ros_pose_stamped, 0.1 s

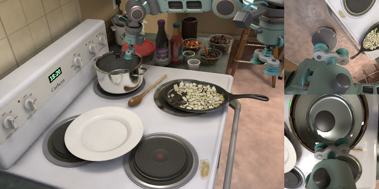R 665 -589 1073, 18 -11 -98, -50 -87 0, 40. L 458 -31 1278, 0 0 -100, 0 -100 0, 40. Camera 807 414 1583, -14 -80 -58, -97 22 -7
right_pose: {position: {x: 0.6654, y: -0.5895, z: 1.0726}, orientation: {x: 0.960, y: -0.257, z: 0.103, w: 0.028}}
right_gripper: {position: 0.0400}
left_pose: {position: {x: 0.4578, y: -0.0311, z: 1.2783}, orientation: {x: -1.000, y: 0.000, z: 0.000, w: 0.000}}
left_gripper: {position: 0.0400}

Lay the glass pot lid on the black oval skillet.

right_pose: {position: {x: 0.6656, y: -0.5917, z: 1.0683}, orientation: {x: 0.960, y: -0.257, z: 0.103, w: 0.028}}
right_gripper: {position: 0.0000}
left_pose: {position: {x: 0.4578, y: -0.0312, z: 1.2783}, orientation: {x: -1.000, y: 0.000, z: 0.000, w: 0.000}}
